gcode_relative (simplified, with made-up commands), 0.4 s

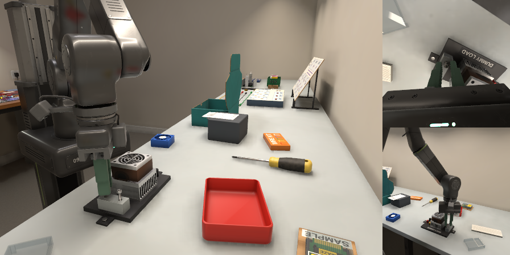R 471 -165 857, 0 0 -100, -76 65 0, 16. Camera 853 -383 1089, -60 75 -29, 78 62 -1

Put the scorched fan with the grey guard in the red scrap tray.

G91 G1 X0.0 Y-0.3 Z6.1 A0.0 B0.0 C-0.3 S15.7
